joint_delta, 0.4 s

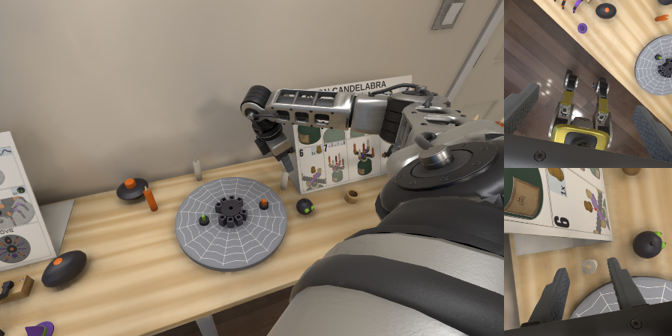R joints 43 71 -53 93 -121 100 -46, 373 -507 891, -18 -37 -91, -89 45 0, 46. L joints 151 12 -122 72 -31 99 -132, 399 64 1299, 0 0 -100, 0 -100 0, 110. Torso joints 437. Base. Head -48 41. Camera 96 -62 1319, 50 -56 -66, -74 -67 0

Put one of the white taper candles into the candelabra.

R453479477450476416502479 B500500500
